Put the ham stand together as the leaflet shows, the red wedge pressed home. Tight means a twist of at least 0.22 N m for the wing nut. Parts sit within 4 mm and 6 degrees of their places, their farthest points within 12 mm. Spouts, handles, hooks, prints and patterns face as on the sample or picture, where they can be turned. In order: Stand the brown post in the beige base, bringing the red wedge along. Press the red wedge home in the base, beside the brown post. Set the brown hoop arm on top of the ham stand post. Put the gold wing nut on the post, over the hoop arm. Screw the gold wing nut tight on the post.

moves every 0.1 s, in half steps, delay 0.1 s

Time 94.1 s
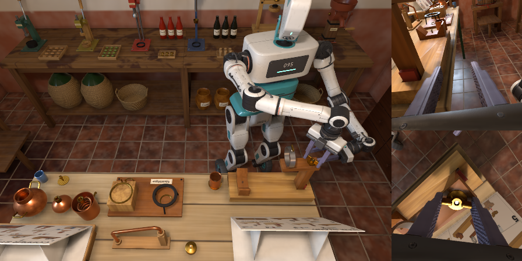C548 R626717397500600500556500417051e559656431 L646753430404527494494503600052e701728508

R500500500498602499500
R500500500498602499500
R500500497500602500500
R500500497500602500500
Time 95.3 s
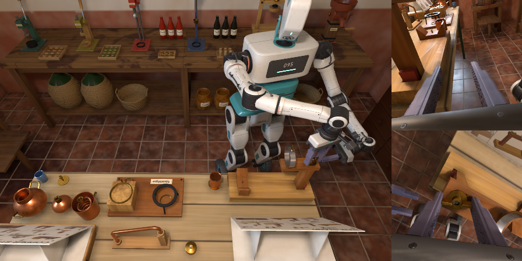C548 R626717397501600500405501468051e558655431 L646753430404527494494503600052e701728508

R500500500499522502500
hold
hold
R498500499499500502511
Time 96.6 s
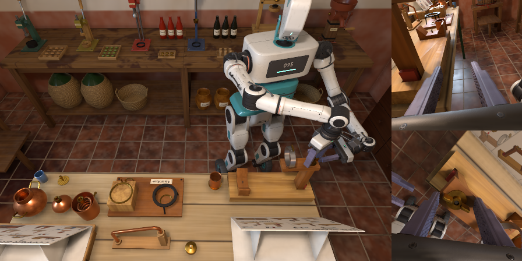C548 R626717397500600499422499437062e559655431 L646753430404527494494503600052e701728508

R500500500500398500500
R500500500500398500500
R500500500500398500500
R500500500500398500500
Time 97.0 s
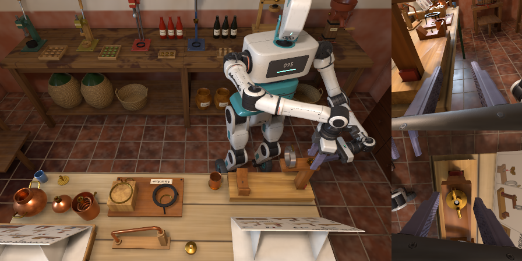C548 R626717397500600499490499401062e558656431 L646753430404527494494503600052e701728508

R500500500499398502500
R500500500499398502500
R500500500502398501500
R500500500502398501500
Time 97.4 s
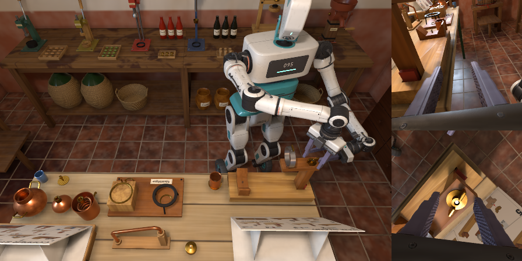C548 R626717397500600499563499422062e558657431 L646753430404527494494503600052e701728508

R500500500500398500500
R500500500499398502500
R500500500499402502500
R502500501500434500500
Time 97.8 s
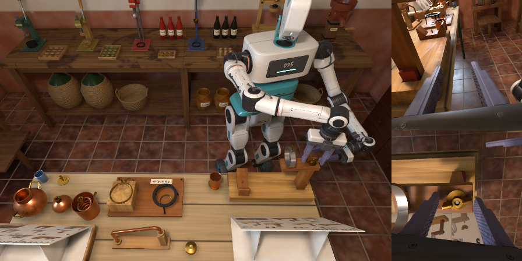C548 R626717397500600499599500490062e559657431 L646753430404527494494503600052e701728508

R500500500500474500500
hold
hold
R500500500500502500460
R500500500500502500460
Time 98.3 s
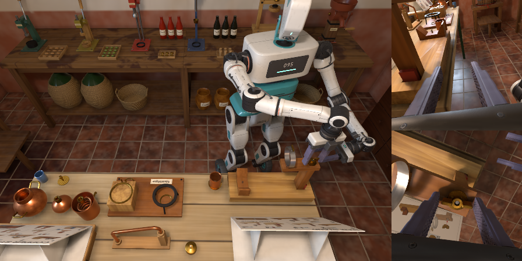C548 R626717397500600499598500520062e559658431 L646753430404527494494503600052e701728508

R500500500500500500460
hold
R500500500500500500460
R500500500500500500490
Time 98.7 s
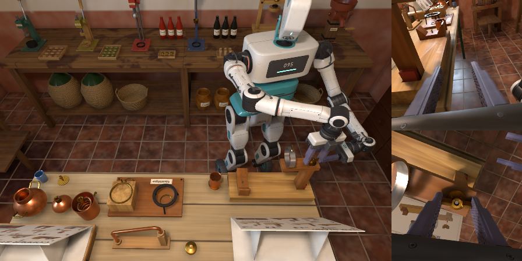C548 R626717397500600499598500519051e559658431 L646753430404527494494503600052e701728508

R500500500500504500490
R500500500500536500490
R500500500500576500500
R500500500501596498500
R500500500498602499500
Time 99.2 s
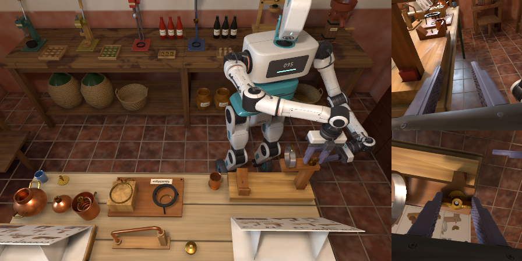C548 R626717397500600499600500490051e559657431 L646753430404527494494503600052e701728508

R500500500498602499500
R501500498498602499500e499490502
R501500498498602499500
R501500498498602499500
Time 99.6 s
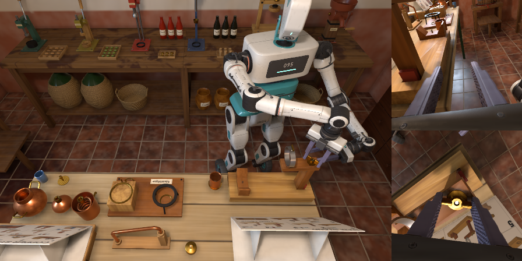C548 R626717397500600500564500423051e559656431 L646753430404527494494503600052e701729508

R500500497498602499500
R500500497498602499500
R500500497497602500500
R498500499497602500500
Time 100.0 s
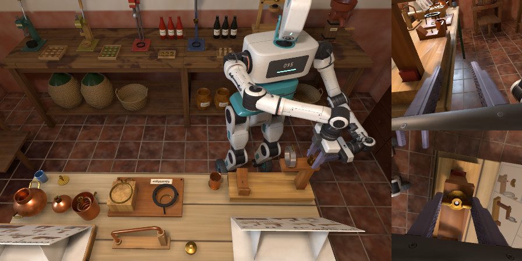C548 R626717397500600501491501400051e559656431 L646753430404527494494503600052e701729508

R498500499497602500500
R500500497497602500500
R500500497497580500500
R498500499496552502500
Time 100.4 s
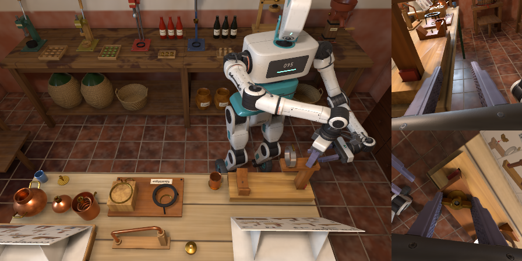C548 R626717397501600501423501436051e559655431 L646753430404527494494503600052e701729508

R498500499497536503500
R498500499499534502500
R498500499499534502500
R498500499499532502500
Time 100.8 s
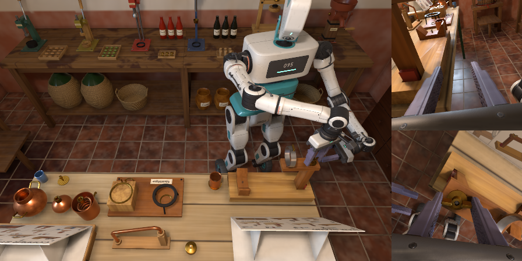C548 R626717397501600500406501465051e558655431 L646753430404527494494503600052e701729508

R498500499499522502500
hold
hold
R500500500497500503511
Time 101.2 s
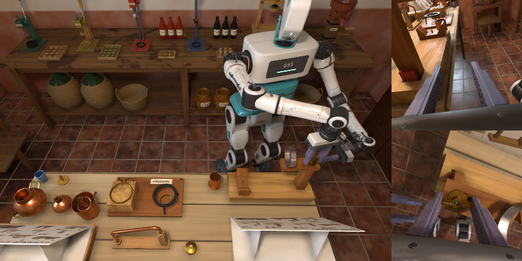C548 R626717397501600500402501480051e558655431 L646753430404527494494503600052e701729508

hold
hold
hold
R500500500500498500500
